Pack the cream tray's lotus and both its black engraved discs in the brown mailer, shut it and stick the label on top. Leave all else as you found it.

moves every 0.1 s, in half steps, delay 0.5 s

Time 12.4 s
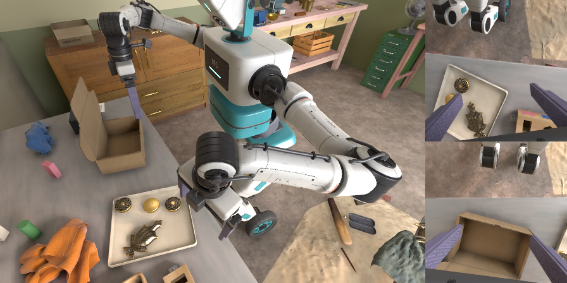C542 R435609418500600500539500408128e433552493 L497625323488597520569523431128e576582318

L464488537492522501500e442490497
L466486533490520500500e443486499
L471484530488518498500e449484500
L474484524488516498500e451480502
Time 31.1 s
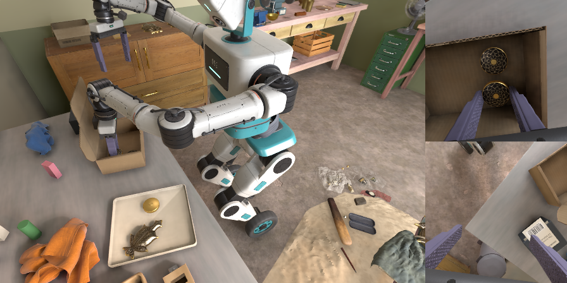C542 R398600487495600497454495411128e443559545 L411650398486599496527500404050e482585358

hold
hold
hold
hold
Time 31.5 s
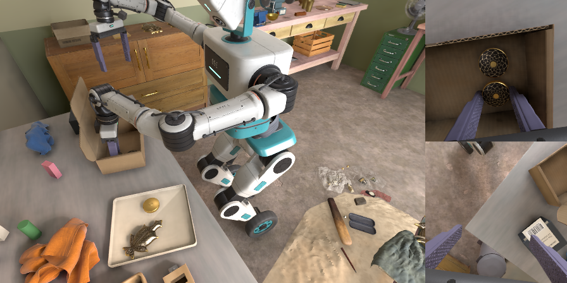C542 R398600487495600496454495411128e443559545 L411653398486599496527500404050e482587358

hold
L512480504500492500500
L525456506502482498500
L539432510502474498500
Re500500500 L547416512502468498500e509456481
L552416504505464497500e509456481
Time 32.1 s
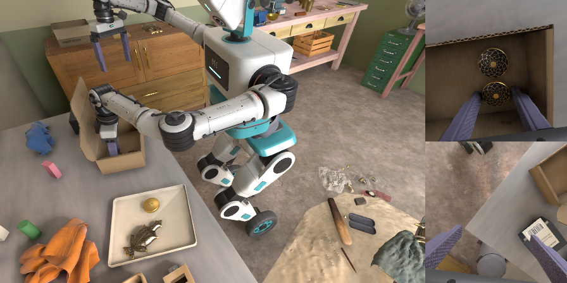C542 R398600487495600496454495411128e443559545 L411653398486599496527500404060e482587358

L550428490505462497504e514468476
L546456465503462496500e524478463
L542480440503462496508e532492453
L540502417505462495500e542508442
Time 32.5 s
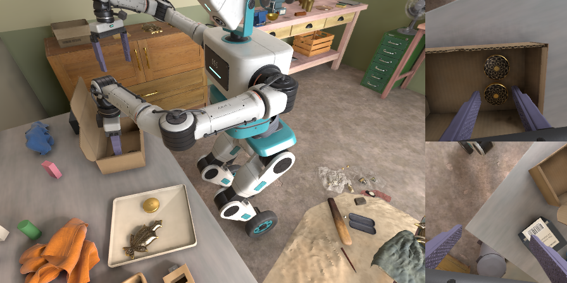C542 R398600487495600496454495411128e443559545 L415644399487599496539501408060e483584356

L538514405505464497513e551514437
L537520401503464496500e557514438
L537520401503464496504
L537518401505462497500
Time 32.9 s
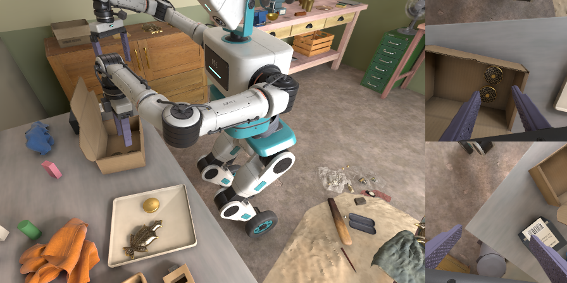C542 R398600487495600496454495411128e443559545 L426629397489599495563503422060e487576350

L537522399503462496504
L537520399503464496500
L537518401502464498505
L537520401502464498500e558504469
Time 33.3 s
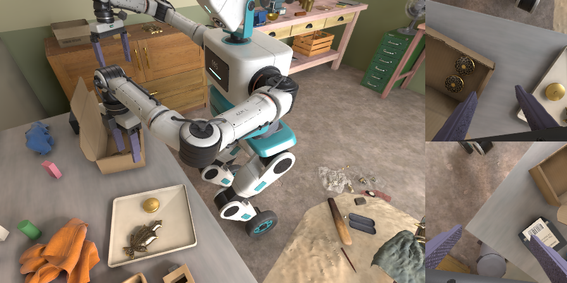C542 R398600487495600496454495411128e443559545 L435631377493600496582503443073e498579336

L535520400503464496504e555504475
L535518400503462496500e548504479
L534518404502464498500e545506483
L529514422502472498500e536504488
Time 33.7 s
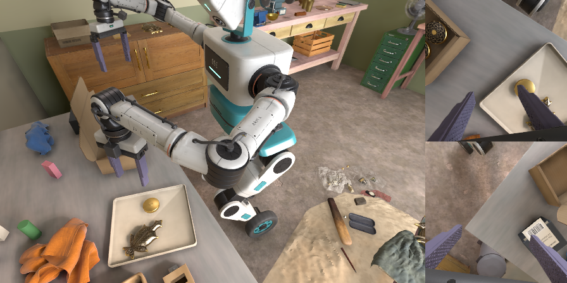C542 R398600487495600496454495411128e443559546 L443635355496600497595503468081e512582326

L521512445500480498500e526498492
L511506471500488500500e513500496
L502500490500496500503
hold
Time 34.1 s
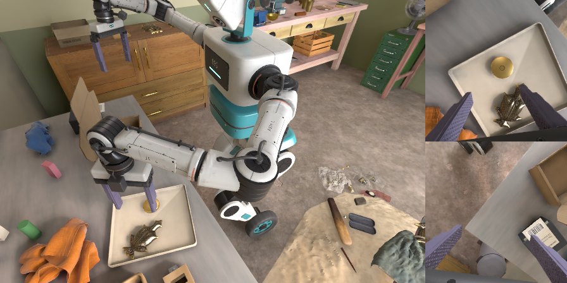C542 R398600487495600496454495411128e443559546 L451640333499600499600501496090e524583320

hold
hold
hold
hold
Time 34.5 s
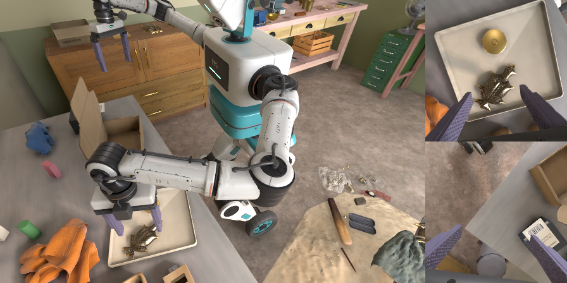C542 R398600487496600497454495411128e443559545 L455642321499600500599501513090e530584318

L500528500
L500552498
L502552498500502500500
L500534498
L500520500
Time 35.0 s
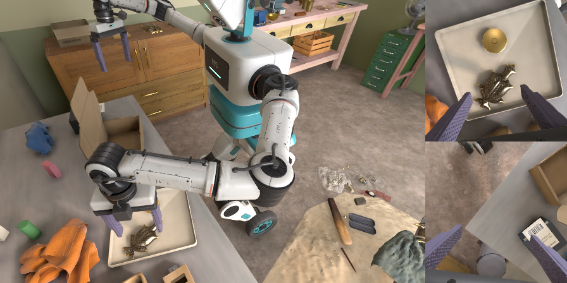C542 R398600487495600496454495411128e443558546 L455642320500600500599500513093e530584318

L500514500
hold
hold
L500502500500500500495
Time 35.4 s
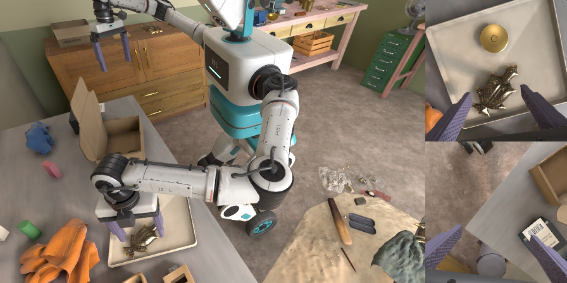C542 R398600487495600497454495411128e443559546 L455650320500600500599500512093e531587318

hold
hold
hold
L500502500500500500495
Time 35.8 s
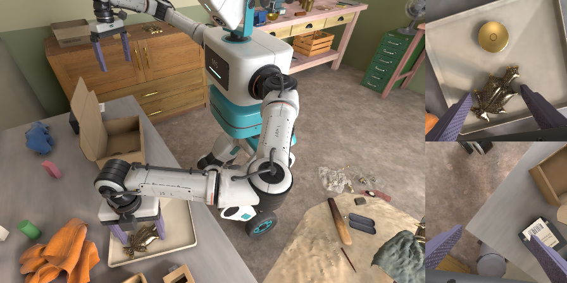C542 R398600487495600496454495411128e443558546 L455653320500600500599500512093e531588318

hold
L498502500500500500495
hold
L500502500500500500495
hold
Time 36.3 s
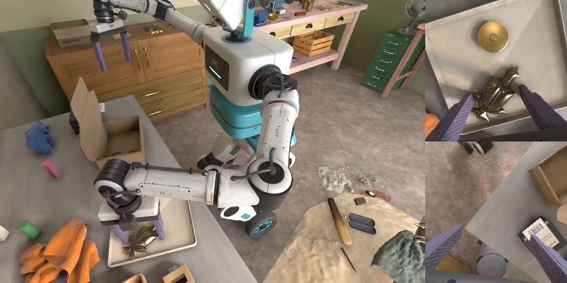C542 R398600487495600496454495411128e443559546 L456653320500600500599500512083e531588318

hold
L500496500
L500490500
L500476500
L500464500
L500450500
L498446500
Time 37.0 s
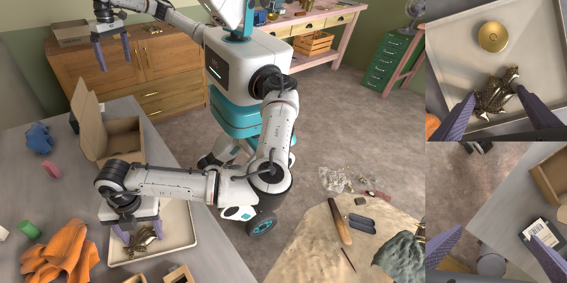C542 R398600487495600496454495411128e443559546 L455653320500600500599500512081e531588318

L498464502
hold
hold
hold
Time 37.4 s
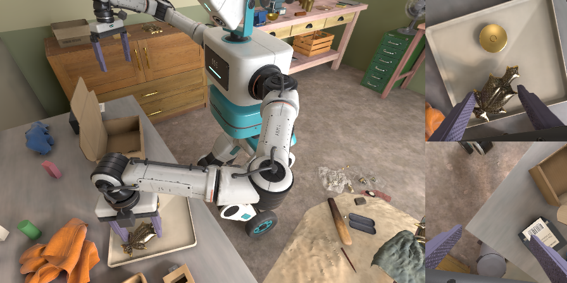C542 R398600487495600497454495411128e443558546 L456646320500600500599500512081e530586318

L493490519500506500500
L483480540500516500500
L473468565500524500500e466482511
L466462582500530500500
L463460589500534500500
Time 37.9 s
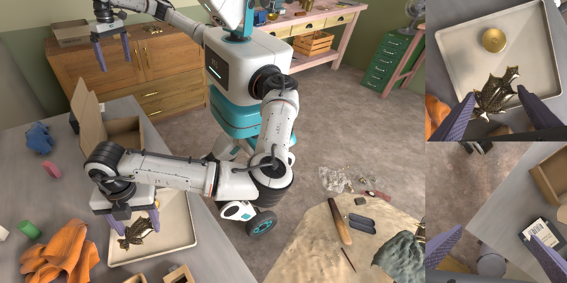C542 R398600487495600497454495411128e443558546 L455642320500600500599500512081e530584318

L461464591500534500500
L461472591500534500500
L461478593502534500500
L460484595502534500500e443484539
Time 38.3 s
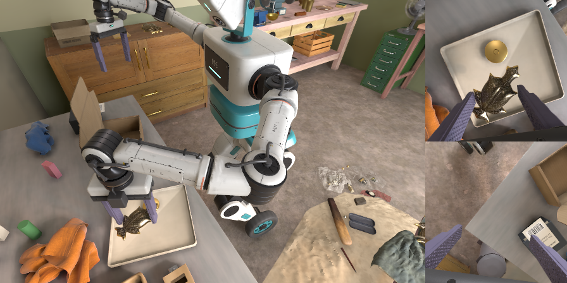C542 R398600487495600497454495411128e443558546 L452638328500600500600500501081e526583319

L460486597500534502500
L460486597500534502500
L458486595502534500500
L460488595502534500500
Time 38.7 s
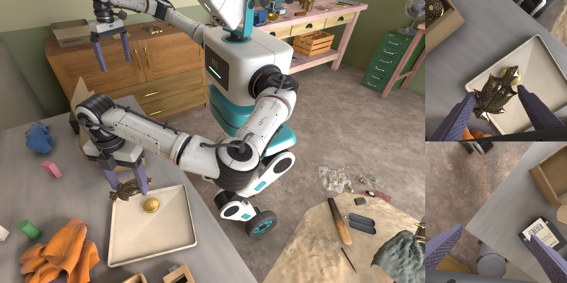C542 R398600487495600497454495411128e443558545 L444630348500600499597500475081e513580325

L460488597500534502500
L460488597500534502500
L460488595500534500500e453482577
L460488595500534500500e458480582
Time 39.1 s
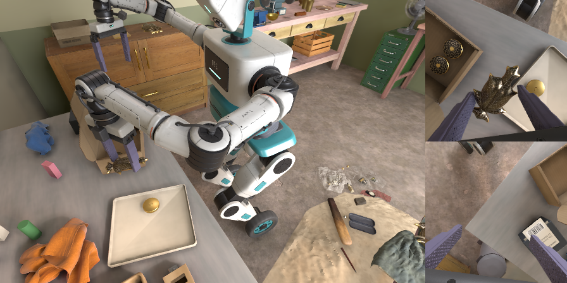C542 R398600487495600497454495411128e443559545 L435627369500600500587500451081e499577335

L460490595502532502500e461484587
L463500587502530502500
L468514574500526502500
L477540553500518502500
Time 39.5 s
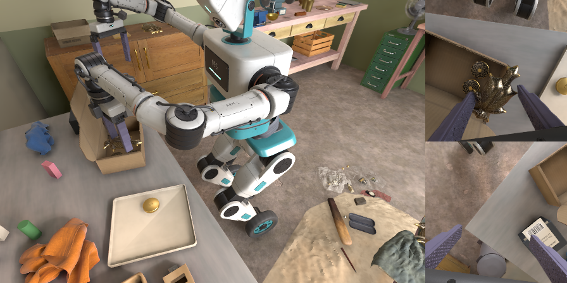C542 R398600487495600497454495411128e443559545 L426625390500600500572500430081e487575350

L487566532500510502500
L494586513
L497594504502502500500
L500582500e501538492
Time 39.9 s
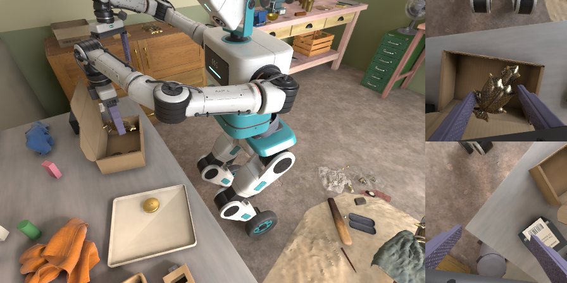C542 R398600487495600497454495411128e443559545 L417623410501600501552500415081e478572369

L500560500500500500500
L500540500
L500528500
L500516498
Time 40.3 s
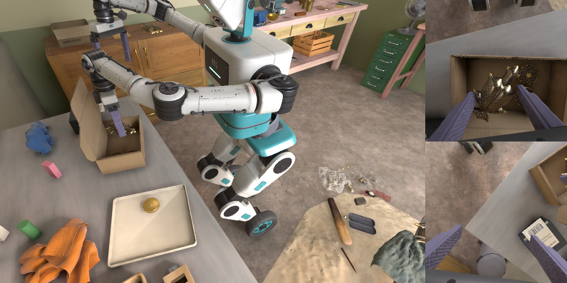C542 R398600487495600497454495411128e443559545 L414636419500600500544500410081e476579377

L500508500500500500510
L500502500
hold
hold
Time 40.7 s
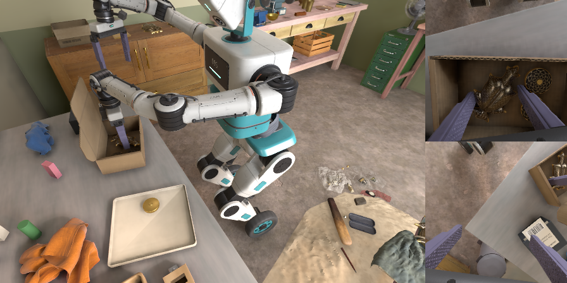C542 R398600487495600496454495411128e443558546 L414651419500600500544500410081e476586376

hold
hold
hold
hold
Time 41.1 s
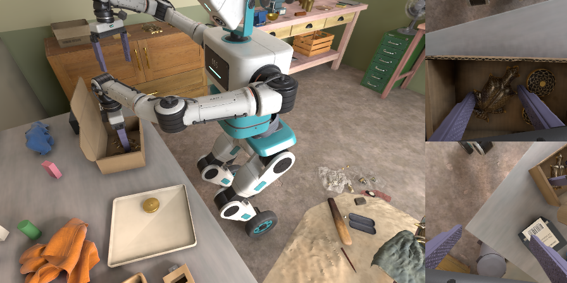C542 R398600487495600496454495411128e443558546 L414654418500600500544500410081e476587376

L505488497500508502500
L511472496501516504500
L515454492501524506500
L520442489501532508500
L522438489501536508500
L522438489503534509500
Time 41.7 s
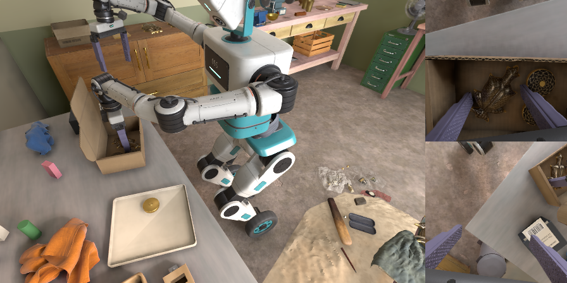C542 R398600487495600496454495411128e443558546 L414653418500600500543500410091e476587376

L520440487503534509500e517470458
L517444481501536508495
L513454472501536508500
L510460463501534506486
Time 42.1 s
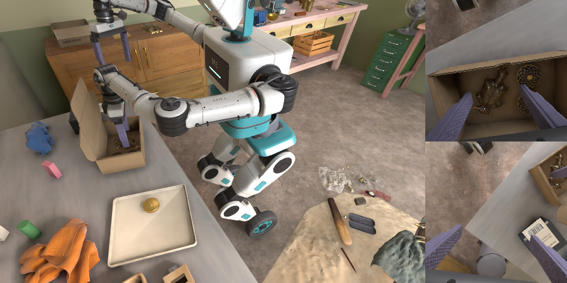C542 R398600487495600496454495411128e443558546 L417642417494600502524503403091e478583368

L505468454501534506500
L500474447503534509491
L499480441503534509500
R500500498500502500491 L498482437501536508492
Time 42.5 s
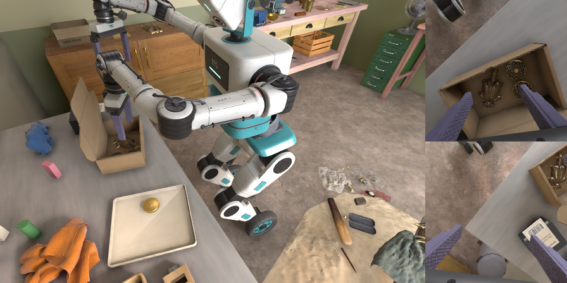C542 R398600487495600496454495411128e443559545 L422630413488599505497505400091e482577359

R496500485500508500500 L496482437501536508500
R493500468498516500474 L496482437501534508491
R488500449498524502500 L497484435501534508500
R484500437498532502469 L498484437501536508491e534498467
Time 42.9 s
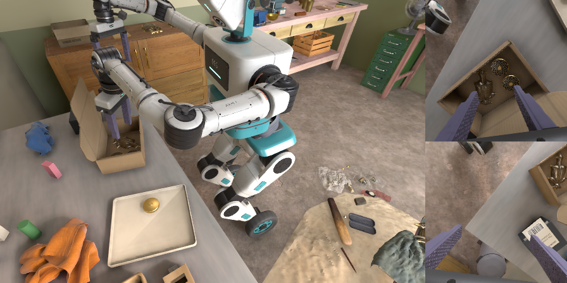C542 R398600487495600496454495411128e443559545 L423623402483598510471505405068e487576349

R483500430498536502500 L498484437500536510500
R483500428498536502483 L496482437500534510491
R483500430498534502500 L498482437501534508500
R483500430498534502482 L498482437501536508492
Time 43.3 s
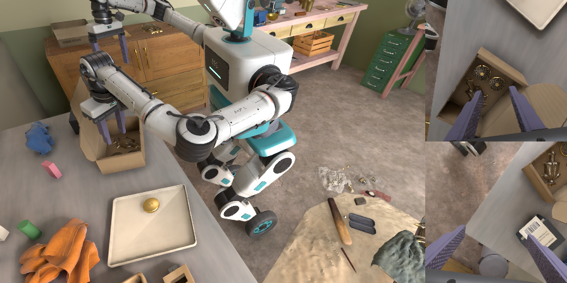C542 R397600482495600496447494416105e442558543 L422619388481597516446503416051e494577340

R483500430498536502500e488482439 L494486440501536508500
R483500430498536502483 L486488447503536509500
R483500430495536503500 L470494459502534511500
R485500433495534503492 L456500471500534510500
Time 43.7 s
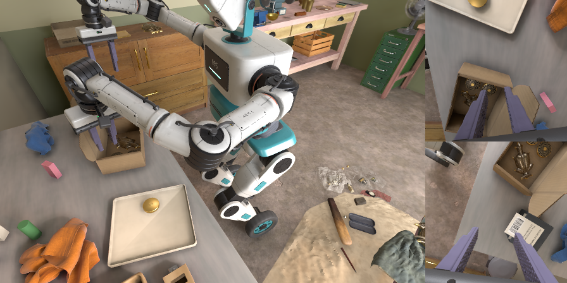C542 R393600467493600496426493433067e437555532 L421615374479595522426499433033e501577334

R486500447498526502500 L454502482499528508500
R490500462498518502500 L465504490499520506500
R495500481498510502500 L480502497
R499500494500504500500 L492498499498502502500
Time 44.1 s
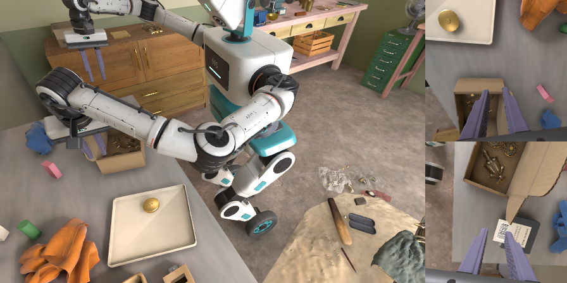C542 R390600452492600497411491455032e434551517 L419612362480593530411495455025e503577332

L498498500
R500500500
R500502500 L500504502500500498500
R500520500502500490500 L495512515504500490500
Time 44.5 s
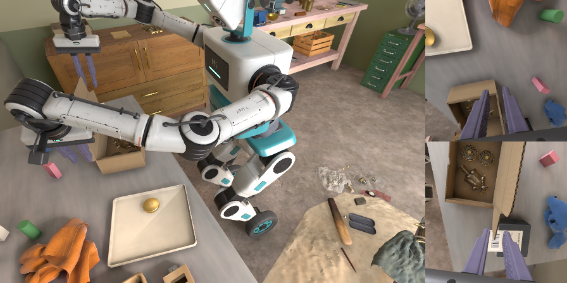C542 R387600441490599497405490472024e433550505 L411613358481592534404491472025e495575339

R500542500505500481500 L493522533505500483500
R500554500505498485500 L489528541505500485500
R500548500 L490524537
R500526500500500500500 L494514521
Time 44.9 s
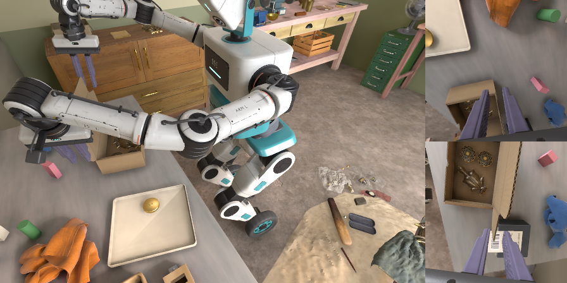C542 R387600441490599497404490473024e433550504 L411613359481592533404490473025e495575340

L499504508
hold
R502498500500500500476 L500498500500500500476
hold
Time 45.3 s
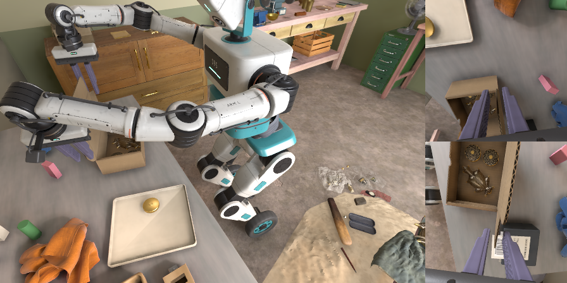C542 R387609441500600500404500472024e431555500 L409617365490593537404501473025e488574348

R500500500
hold
hold
hold
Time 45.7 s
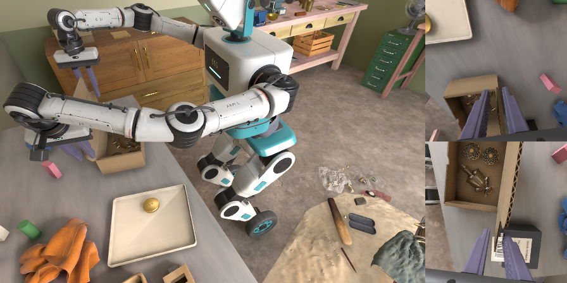C542 R387611441500600500404500472024e431556501 L408619367490593536404500473025e488575349

R502500500500502500500 L502500500500496500500
R506500501500516500500 L508500501500484500500
R510500502500530500500 L513500504500470500500e534514453
R514500502500538500500 L517500507500462498500e540514452
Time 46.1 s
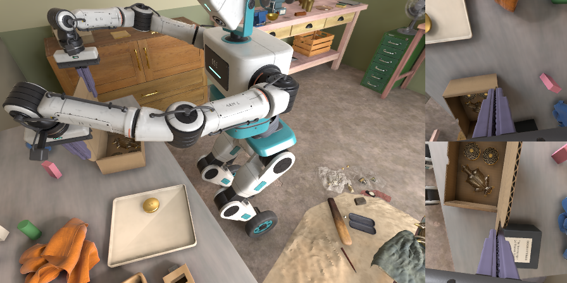C542 R387611441500600500404500473002e431556501 L408618367490593536404500473002e488575349

R514500500500540500500 L519500509500462498500e539514458
R514500500500538498500 L518500511500462498500e532512467
R512500500500538498500 L516500511500462498500e529504472
R512500498500540500500 L514500512500462498500
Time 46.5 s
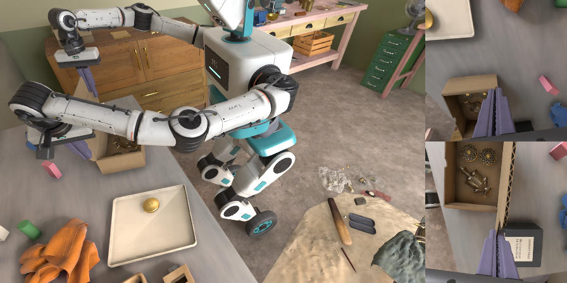C542 R388611441500600500402500480002e431556501 L409618368486593535406500465002e490576346

R512500498500540500500 L514500514500462498500
R513500496500538500500 L514500516500462498500
R513500496500538498500 L512500516500462498500
R513500494500540498500 L510500516500462498500
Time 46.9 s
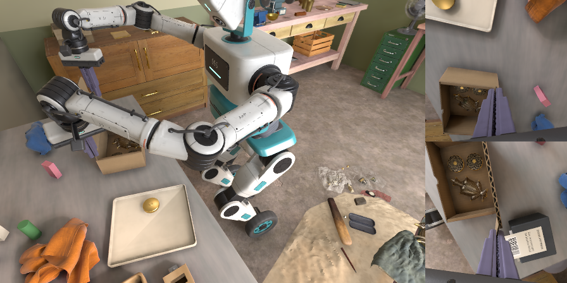C542 R391611441500600500400500509002e431555503 L413618369477593530421500439002e498579336

R511500494500540500500e505488497 L509500518500462498500
R511500492500538500500 L507500517500462500500
R511500492500538500500 L507500519500462498500
R510500491500538498500 L505500519500462498500
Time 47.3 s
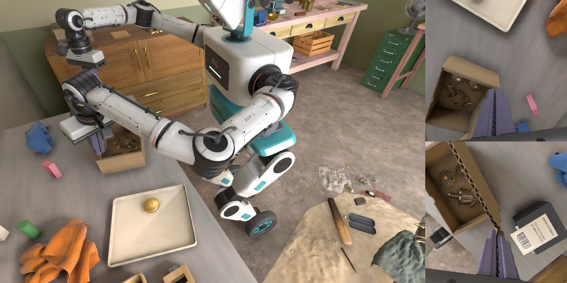C542 R394611440500600500407500537002e432554505 L416618372469593522442500419002e503580332

R510500489500538498500 L505500519500462498500
R510500489500538500500 L503500519500464500500e483486516
R508500489500538500500 L503500519500464500500e483486516
R508500489500540500500 L501500520500462498500e478488521
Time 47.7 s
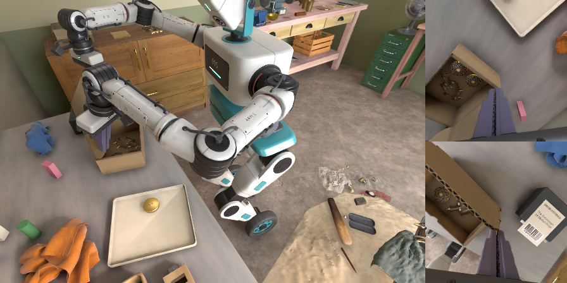C542 R396611439499600500422500563002e432552504 L418618376464592512468500405002e504580331

R506500489500540498500 L499500520500462498500e473490526
R506500489500538500500 L497500520500462500500e473492528
R506502489500536502500 L497502518500466502500e478490525
R515506496495522515500 L506510513497478516500
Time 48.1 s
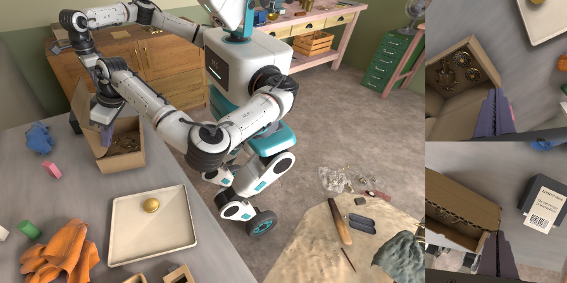C542 R398611437499600500443500582002e433551503 L418618380462592501496500400002e501578334

R524514504491508529500 L515518507493492529500
R529518509490500535500 L519522505490500535500
R527518508491500533500 L517522505491500533500
R525520508491500533500 L515524505491500533500
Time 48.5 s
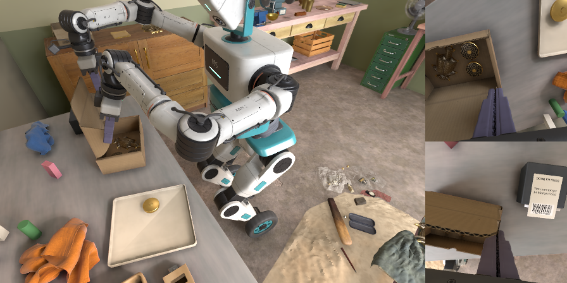C542 R400611434500600500470500595002e433550501 L418618384463592491525500403002e496575339

R525524508490500535500 L513526504490500535500
R525526508490502535500e513486518 L513528504490500535500
R523526508491502533500 L512528504491500533500
R519528507491500533500 L510528502491500533500
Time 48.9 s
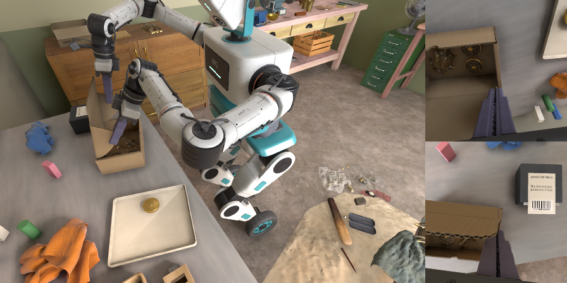C542 R405614435478597494475501597002e435546511 L421622386444581483531501405002e498578336

R517528505491500531518 L508526501491500531500e503538505
R510516502495500517500 L506516501495500519500
hold
R500500500500500500500
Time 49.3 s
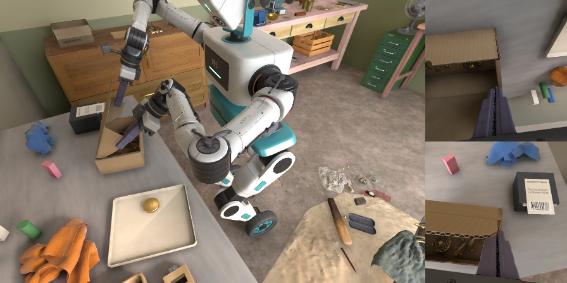C542 R411620437449585485475502597002e439543519 L424628387422559477530502405002e503588332

hold
hold
hold
R513484504
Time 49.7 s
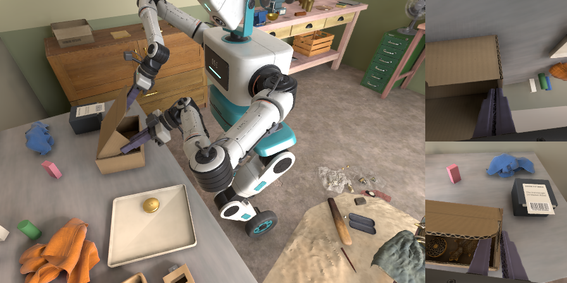C542 R413623437437575482475502597020e438543516 L425632387414545474530502405002e503593333

R527466510
R525460522505490497500
R515466535511480496500
R503476541515472494500e528500576
R497480540517468495500
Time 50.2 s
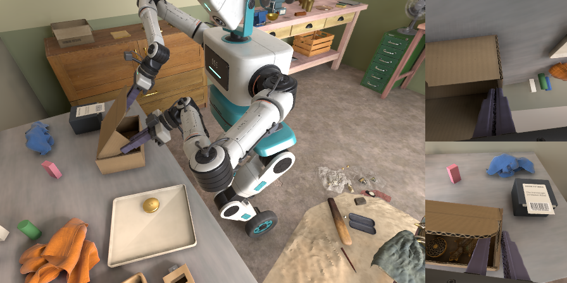C542 R413623437437575482475502597020e438543517 L425632387415545474530502405002e503593333

R495478534517468495500
R494474525517466495504
R494466511519466495500
R494460501519466495506
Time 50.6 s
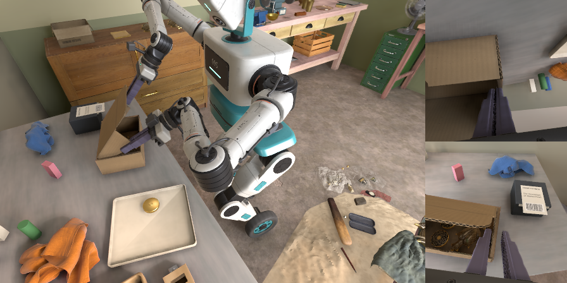C542 R417616442439577480468499595020e442541525 L425632387415545474530502405002e504593333

R495456495517466495500
R495454493517468495500
R495454491519468495500
R496456487519466495507
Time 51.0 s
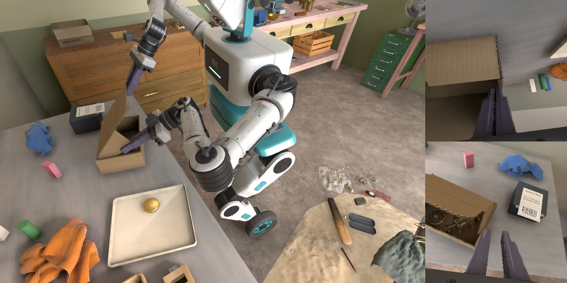C542 R416611449448582476445490583020e447544540 L425632387415545474530502405002e503593333

R497462483517466495500
R498470475517466495511e494478463
R498478465517468495500
R499484459517468497511
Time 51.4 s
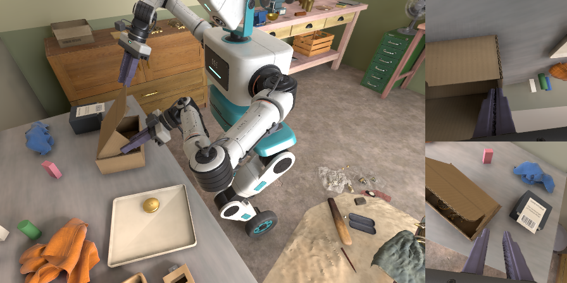C542 R415601449458587475426483565026e448543541 L425632387415545474530502405002e504593333

R501490454517466497500
R502494450517466495510
R500498447517468495500
R502502448517468495500
